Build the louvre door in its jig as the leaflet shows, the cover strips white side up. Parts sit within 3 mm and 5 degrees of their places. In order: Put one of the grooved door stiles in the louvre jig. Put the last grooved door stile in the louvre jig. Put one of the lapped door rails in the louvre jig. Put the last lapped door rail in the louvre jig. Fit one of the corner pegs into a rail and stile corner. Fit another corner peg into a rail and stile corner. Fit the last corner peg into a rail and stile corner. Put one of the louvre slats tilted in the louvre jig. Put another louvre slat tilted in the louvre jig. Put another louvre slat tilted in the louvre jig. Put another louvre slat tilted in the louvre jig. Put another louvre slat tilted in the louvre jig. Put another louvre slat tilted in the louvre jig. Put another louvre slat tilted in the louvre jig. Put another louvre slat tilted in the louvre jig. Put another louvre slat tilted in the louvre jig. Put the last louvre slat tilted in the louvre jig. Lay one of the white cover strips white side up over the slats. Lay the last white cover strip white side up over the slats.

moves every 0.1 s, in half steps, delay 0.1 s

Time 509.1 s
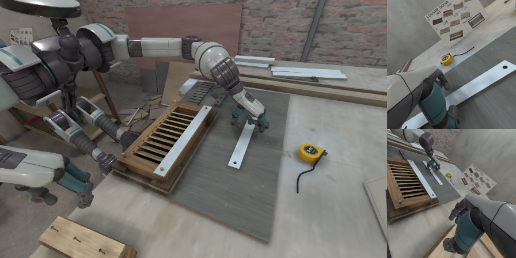C541 R425592299500600500600500508053t521521653i530594655m506595655e290568296 L548632389500600500410500544029t524476633i525408635m508446593e492583512

L499516502
hold
L500502500
Lt500499500i500502500
Lt500495500i500505500
hold
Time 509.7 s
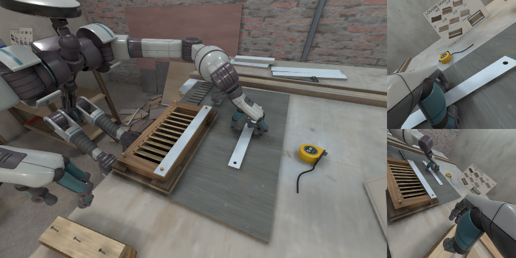C541 R425592299500600500600500508053t521521653i530594655m506595655e290568296 L548634389501600500410501544028t524475633i525409635m508446593e492584512

Lt500495500i501505500
Li501505500
Lt500498500i500501500
Lt500499499i500503499m500500499
Lt501490497i502511496m500500497
Lt501483493i503518492m500501496
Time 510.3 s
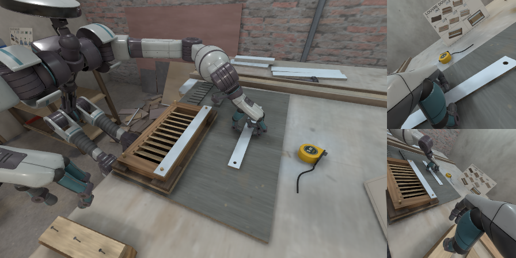C541 R425592299500600500600500508053t521521653i530594655m506595655e290568296 L547634389501600500410501544020t524470633i525414635m508446592e492584512

Lt502480493i504519492m500500496
Lt502478492i504521491m500500496
Lm500500496
Lm500500496
Lm500500496
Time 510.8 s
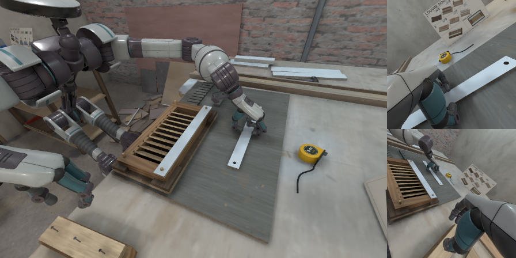C541 R425592299500600500600500508053t521521653i530594655m506595655e290568296 L548634389500600500410500544018t525469634i527415635m508446585e492584512

hold
L500498500m500500496
L500474500e502480501
L496444499e502464504
L482414502m500498498
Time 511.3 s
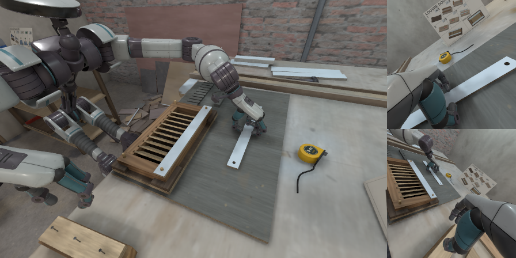C541 R425592299500600500600500508053t521521653i530594655m506595655e290568296 L548631389500600500410500544018t525469634i527416635m508446580e492580512

L462408503
L438418502
L417442502e500472514
L402466502e499480516
L394482504499500502500e499490516
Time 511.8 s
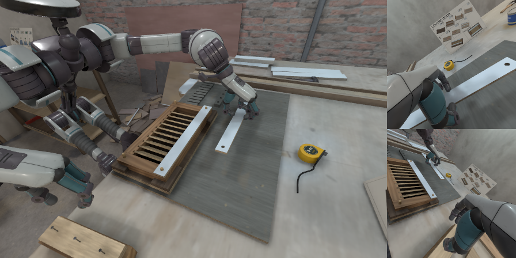C541 R425592299500600500600500508053t521521653i530594655m506595655e290568296 L532611390501600499410501544019t525469634i527416635m508444578e492573516

L391492504e499494512
L391496504e500496500
L390496503e501496496
L390496503501500503500e501496491
L390494503e501494484
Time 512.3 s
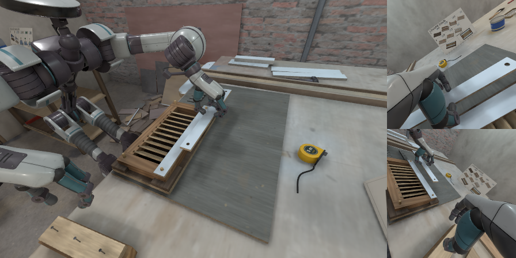C541 R425592299500600500600500508053t521521653i530594655m506595655e290568296 L503609391501600498410502544019t525469634i527416635m508444578e492572517

L390494503501498503500e501492477
L390496503e503496471
L390496503e503498463
L390496503e503496459
L391496504501500503500e501490455
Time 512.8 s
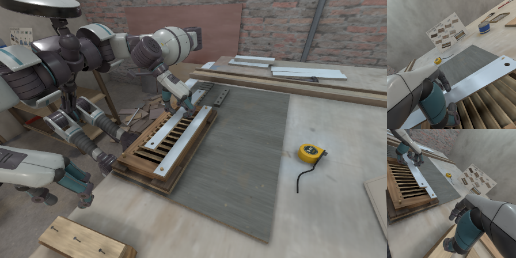C541 R425592299500600500600500508053t521521653i530594655m506595655e290568296 L471608392501600497410502543019t525469634i527416635m508444578e493570509

L394500504e500486450
L402502502e499458451
L432518500e499464466
L466530501
L489526502
